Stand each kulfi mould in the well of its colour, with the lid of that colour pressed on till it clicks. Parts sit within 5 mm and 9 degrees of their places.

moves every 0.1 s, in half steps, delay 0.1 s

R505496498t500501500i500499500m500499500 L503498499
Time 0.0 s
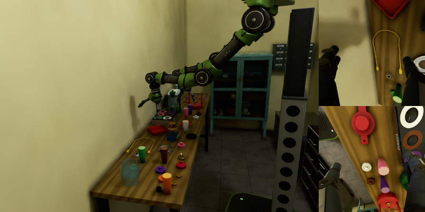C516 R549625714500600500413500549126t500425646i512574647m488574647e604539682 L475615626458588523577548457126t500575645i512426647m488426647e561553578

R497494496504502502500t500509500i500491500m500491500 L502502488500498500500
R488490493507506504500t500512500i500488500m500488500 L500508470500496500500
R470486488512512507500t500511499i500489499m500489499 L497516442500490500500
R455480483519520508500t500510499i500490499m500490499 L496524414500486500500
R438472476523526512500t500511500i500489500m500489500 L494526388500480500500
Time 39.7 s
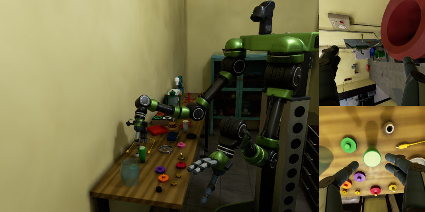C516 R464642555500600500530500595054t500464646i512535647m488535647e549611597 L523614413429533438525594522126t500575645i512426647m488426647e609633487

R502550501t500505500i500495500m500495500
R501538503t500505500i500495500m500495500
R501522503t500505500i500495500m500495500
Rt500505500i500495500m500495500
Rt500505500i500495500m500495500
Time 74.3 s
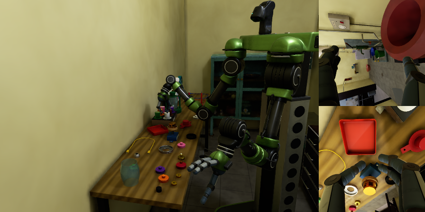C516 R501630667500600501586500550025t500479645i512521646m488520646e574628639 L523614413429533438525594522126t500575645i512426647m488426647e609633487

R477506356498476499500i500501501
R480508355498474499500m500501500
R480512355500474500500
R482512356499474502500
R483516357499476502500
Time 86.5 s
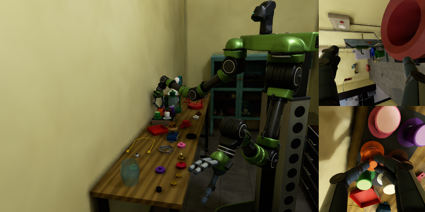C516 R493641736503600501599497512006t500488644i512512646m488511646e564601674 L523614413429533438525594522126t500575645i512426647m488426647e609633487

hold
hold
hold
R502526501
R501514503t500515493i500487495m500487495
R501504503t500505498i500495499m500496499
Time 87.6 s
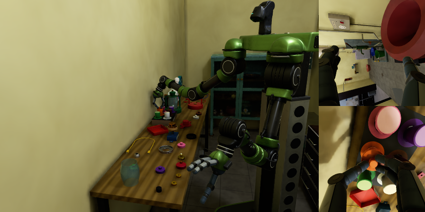C516 R492641736505600500599495512013t500485644i512515646m488515646e563600674 L523614413429533438525594522126t500575645i512426647m488426647e609633487

Rt500495501i500506500m500507500
Rt500496501m500504500
Ri500501500
Rt500498501m500500501
hold
hold
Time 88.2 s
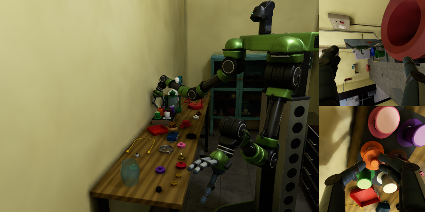C516 R492640736504600500599496512026t500478645i512521646m488521647e563600674 L523614413429533438525594522126t500575645i512426647m488426647e609633487

R503496495
hold
hold
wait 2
R503480495
R502462488500496500500
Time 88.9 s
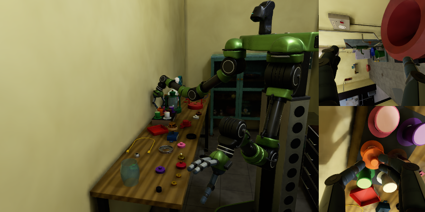C516 R493640736504600500599496512026t500478646i512521646m488521647e563601674 L523614413429533438525594522126t500575645i512426647m488426647e609633487

R503444461500490500500
R502436428499484502500
R502444394499478502500
R500454373499476502500
R500470360500474500500
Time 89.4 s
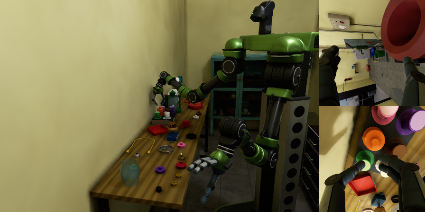C516 R492630724503600501598497521026t500478646i512521646m488521647e563604670 L523614413429533438525594522126t500575645i512426647m488426647e609633487

R501484353498474499500
R502496352498474499500
R501504351498474499500
R501510351498474499500
R500516352497474501500
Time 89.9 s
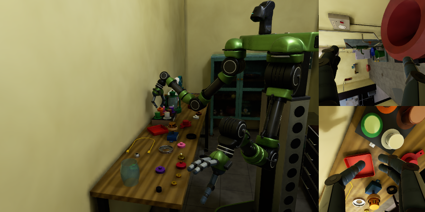C516 R492628695503600502592497538026t500478646i512521646m488521647e565615657 L523614413429533438525594522126t500575645i512426647m488426647e609633487

R501520353497474501500
R501522353499474502500
R500522355500474500500
R500524355500476500500
R500524355497476501500
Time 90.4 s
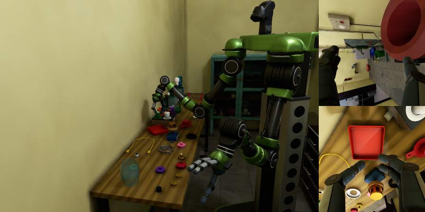C516 R492631668502600502585497553026t500478646i512521646m488521647e568624642 L523614413429533438525594522126t500575645i512426647m488426647e609633487

R500526355497476501500
R500526355497476501500
R500526357498476499500
R500526357497476501500
R501526358497476501500
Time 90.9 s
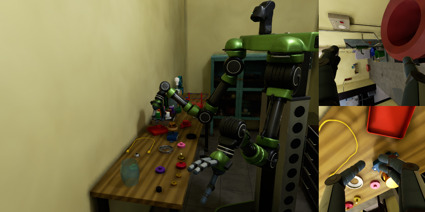C516 R491637636502600502573497568026t500478646i512521646m488521647e572629629 L523614413429533438525594522126t500575645i512426647m488426647e609633487

R500524357499476502500
R502524356499476502500
R500522355499476502500
R500524355497476501500
R500524357497476501500
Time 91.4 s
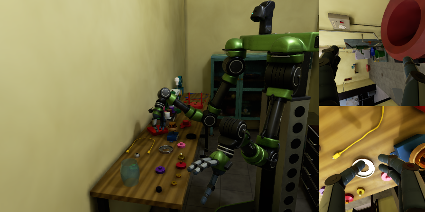C516 R491643606501600502561498579026t500478646i512521646m488521647e575631619 L523614413429533438525594522126t500575645i512426647m488426647e609633487

R500524357498474499500
R500522357497474501500
R500520357497474501500
R500520357497476501500
R500520357499476502500
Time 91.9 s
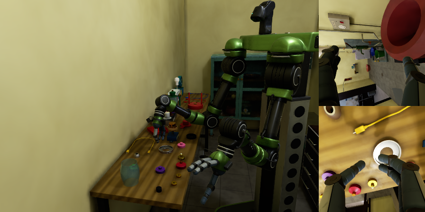C516 R490647577501600501546498589026t500478646i512521646m488521647e574630609 L523614413429533438525594522126t500575645i512426647m488426647e609633487

R502522356499474502500
R501520358497474501500
R500520360497474501500
R500518364497476501500
R500516377497480501500
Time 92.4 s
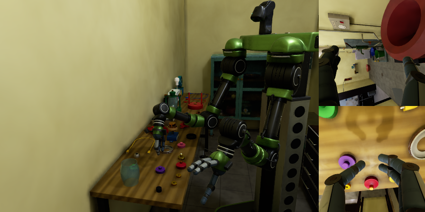C516 R490652550501600501531499595026t500478646i512521646m488521647e570626598 L523614413429533438525594522126t500575645i512426647m488426647e609633487

R501514396497484501500
R500510423497490501500
R502506446497494501500
R502502471
R502500488499498502500
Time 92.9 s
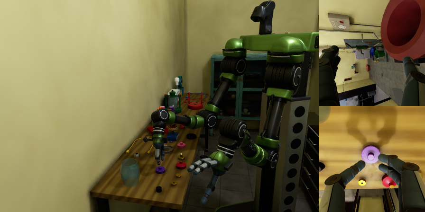C516 R490655529500600500520500598026t500478646i512521646m488521647e566621589 L523614413429533438525594522126t500575645i512426647m488426647e609633487

hold
hold
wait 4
R500498504
R499498506
hold
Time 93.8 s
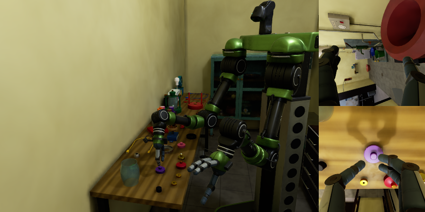C516 R490655528500600500520500598026t500478646i512521646m488521647e566621588 L523614413429533438525594522126t500575645i512426647m488426647e609633487

hold
hold
R504510502
R504522502
R504536502
R501542503t500504500i500496500m500495500
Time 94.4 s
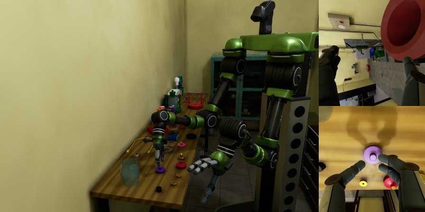C516 R490656528500600500520500598026t500478646i512521646m488521647e566621589 L523614413429533438525594522126t500575645i512426647m488426647e609633487

R501538503t500505500i500495500m500494500
R501530503t500505500m500494500
Rt500505500i500495500m500494500
Rt500505500i500495500m500494500
Rt500505500i500495500m500494500
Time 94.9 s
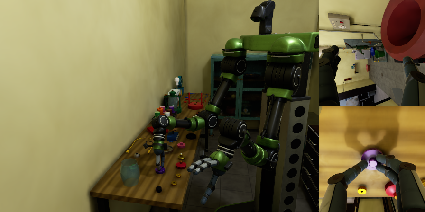C516 R490663528500600500520500598015t500483646i512516646m488514647e567622589 L523614413429533438525594522126t500575645i512426647m488426647e609633487

Rt500500499i500495500m500499499
Rt500502499i500499500m500497499
Rt500511496i500494498m500491497
Rt500519492i500489495m500485494
Ri500488495
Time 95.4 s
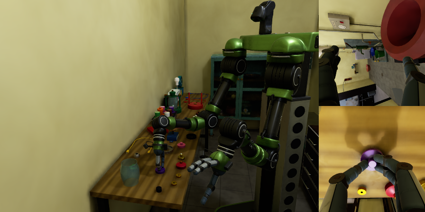C516 R490664528500600500520500598009t500485646i512512647m488512647e567622589 L523614413429533438525594522126t500575645i512426647m488426647e609633487

R503490504i500488495m500485494
R502472508500504500500
R501452528500508500500
R501434557500516500500
R502428590500522500500
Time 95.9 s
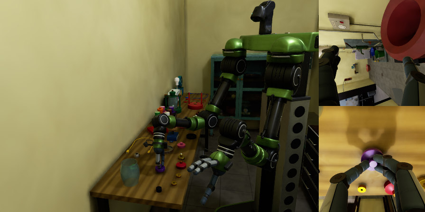C516 R490660529500600500521500598007t500487645i512512646m488512647e567622589 L523614413429533438525594522126t500575645i512426647m488426647e609633487

R501430616500526500500
R500436632501528498500t500518492i500486494m500483493
R502444640501528498500t500520491i500485493m500482492
R503448642501528498500t500522489i500483492m500480491
R504456645503528499500t500521489
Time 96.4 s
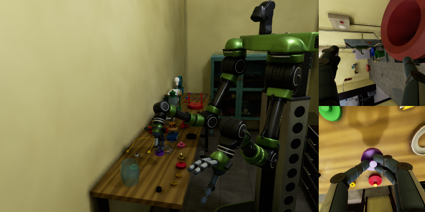C516 R490647551500600500538500593007t500488645i512512646m488512647e569626598 L523614413429533438525594522126t500575645i512426647m488426647e609633487

R504460645503528499500
R505466648503528499500
R505470648503528499500
R507474649503528499500
R507478649503528499500
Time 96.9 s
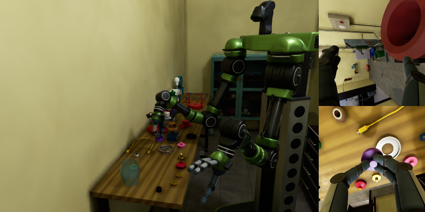C516 R490639581500600501555499583006t500488645i512511646m488512647e572629609 L523614413429533438525594522126t500575645i512426647m488426647e609633487

R508480650503528499500t500518492i500485493m500482492
R510482651501528498500t500519490i500484492m500481491
R510484651500526500500t500514494i500488495m500485494
R513486650500526500500t500516493i500486494m500483493
R516486649502526501500t500514494i500488495m500485494
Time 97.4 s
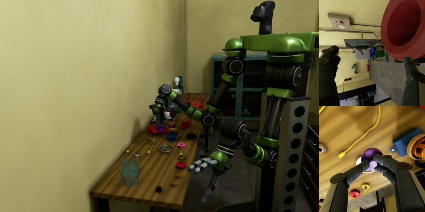C516 R491635611501600501570499571006t500488645i512511646m488512647e573630619 L523614413429533438525594522126t500575645i512426647m488426647e609633487

R517488650503528499500
R518488648503528499500t500516493i500487494m500484493
R520490649503528499500t500515494i500488495m500485493
R521490647503526499500
R524492649501526498500t500517492i500486493m500483492
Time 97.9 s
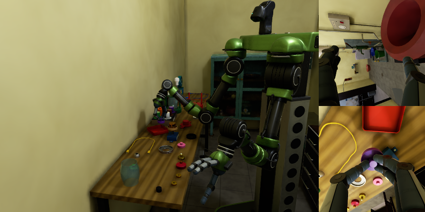C516 R494633641501600501583498556007t500487645i512511646m488512647e574629630 L523614413429533438525594522126t500575645i512426647m488426647e609633487

R527494648501526498500t500515494i500488495m500485494
R530496648501528498500
R530494648502528501500
R531494646502528501500t500516493i500487494m500484493
R533496647502526501500t500515494i500488495m500485494
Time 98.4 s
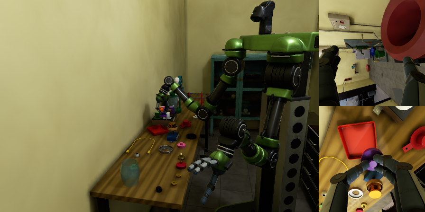C516 R499632672503600501592497540007t500487645i512511646m488511647e573626641 L523614413429533438525594522126t500575645i512426647m488426647e609633487

R534496645501526498500t500516493i500487494m500484493
R535498646501526498500t500515494i500488495m500485494
R536498644501528498500t500517492i500487494m500483492
R536498644503528499500t500516493m500484493
R536498644503528499500t500518491i500486493m500483492
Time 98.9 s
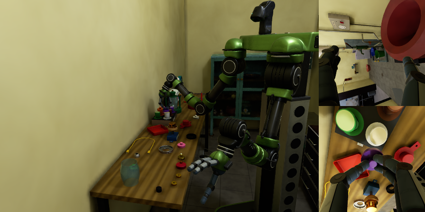C516 R506632701503600500598497522007t500487645i512511646m488511647e574621655 L523614413429533438525594522126t500575645i512426647m488426647e609633487

R538500645503528499500t500520490i500484492m500481491
R539500643500528500500t500521489i500483492m500480490
R538500641500528500500t500521490
R535500630500526500500
R532500615503522499500
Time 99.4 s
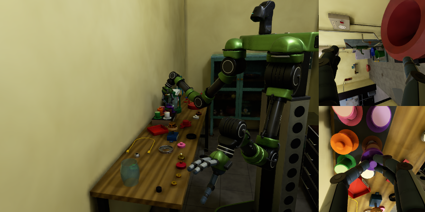C516 R513632731504600499600496502006t500488645i512511646m488511647e574613669 L523614413429533438525594522126t500575645i512426647m488426647e609633487

R526500591503516499500
R520498568
R513496543
R507496522502502501500t500515493i500487494m500484493
Rt500514494i500488495m500485493
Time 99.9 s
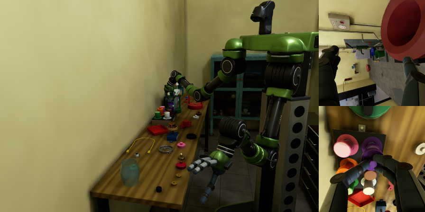C516 R517632750505600499599495491006t500488645i512511646m488511647e575604679 L523614413429533438525594522126t500575645i512426647m488426647e609633487

hold
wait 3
R504498497
R503496495
hold
R503496495
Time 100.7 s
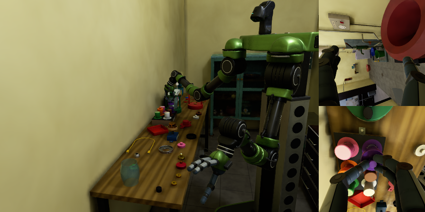C516 R518632751505600499599495491007t500487645i512511646m488511647e575604679 L523614413429533438525594522126t500575645i512426647m488426647e609633487

hold
R504498497
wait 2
R504510497
R505526498
R505536498
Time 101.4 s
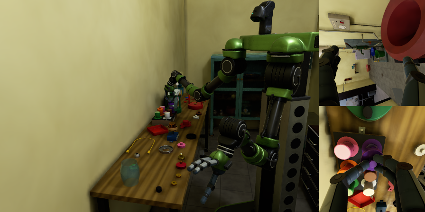C516 R518633750505600499599495491007t500487645i512511646m488511647e575604679 L523614413429533438525594522126t500575645i512426647m488426647e609633487

R505538498
R504532497
R502528496
R501520498
hold
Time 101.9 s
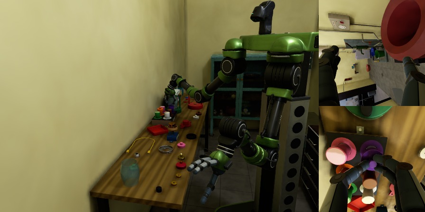C516 R518641750505600499599495491007t500487645i512511646m488511647e576606678 L523614413429533438525594522126t500575645i512426647m488426647e609633487

Rt500515494i500487494m500484493
Rt500517492i500485493m500482492
Rt500519491i500483492m500481491
Rt500520490m500480490
R504508497
R504520497
R505534496
R505544496
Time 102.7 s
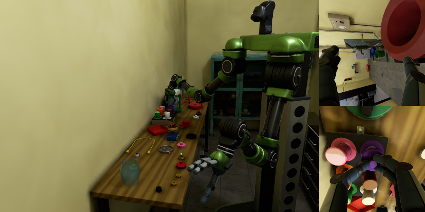C516 R518641750504600500599496491006t500488644i512511646m488511647e577607677 L523614413429533438525594522126t500575645i512426647m488426647e609633487

R505550496t500521490i500484493m500481492
R505550496
hold
hold
R504532497
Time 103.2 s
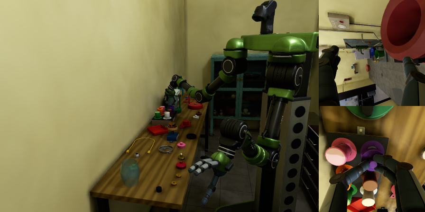C516 R518641750503600501600497491006t500488644i512511646m488511646e577607677 L524615412429534438525594522126t500575645i512426647m488426647e609633487

R503514499t500516493i500488495m500485495
R503504499t500506498i500496499m500495499
R503496499t500499500i500501500m500501500
R503492499t500498500i500502500m500502500
R504490497t500497500i500502500m500503500
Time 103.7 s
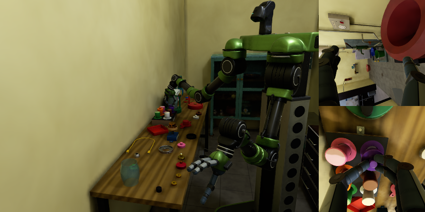C516 R518641750504600500599496491009t500487644i512513646m488513646e577607677 L523614413429533438525594522126t500575645i512426647m488426647e609633487

Rt500496500i500504500m500503500
R504490497t500493501i500507500m500507500
Ri500507500
Ri500504500
hold
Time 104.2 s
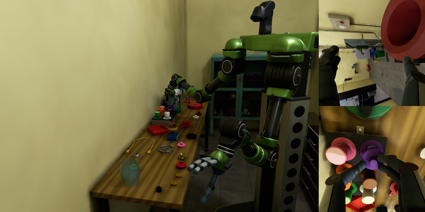C516 R518640750505600499599495491023t500479645i512520646m488520646e576607677 L523614413429533438525594522126t500575645i512426647m488426647e609633487

hold
R500480496
R498462487500498500500t500499500
R489442460500492500500
R481438429499488502500
R471444398499484502500
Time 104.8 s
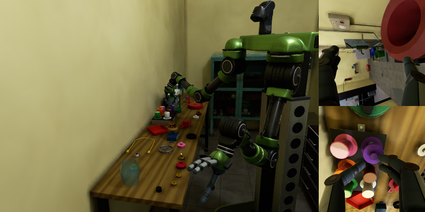C516 R517634747504600500600495493026t500478645i512521646m488521647e576606677 L523614413429533438525594522126t500575645i512426647m488426647e609633487

R464456376499484502500
R459470365500482500500
R458484357500484500500
R458496357499484502500
R458502357499484502500
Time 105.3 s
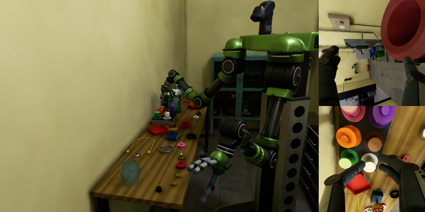C516 R509627722504600501600496504026t500478645i512521646m488521647e573614667 L523614413429533438525594522126t500575645i512426647m488426647e609633487

R460508358499484502500
R458512357499484502500
R458516357497484501500
R458520357497484501500
R459522360498484499500
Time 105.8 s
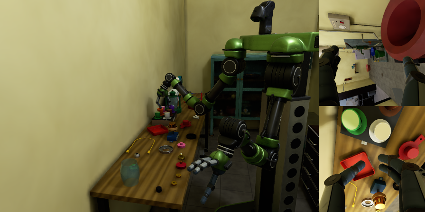C516 R500630693503600501599497516026t500478645i512521646m488521647e572622652 L523614413429533438525594522126t500575645i512426647m488426647e609633487

R459524360500484500500
R459522360500484500500
R459522360499484502500
R459524360499484502500
R459524360499484502500
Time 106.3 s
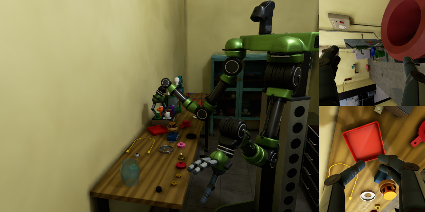C516 R491635665503600501596497527026t500478645i512521646m488521647e571626638 L523614413429533438525594522126t500575645i512426647m488426647e609633487

R459526360499484502500
R459524360499484502500
R459524360497484501500
R456522361497484501500
R459524360497484501500
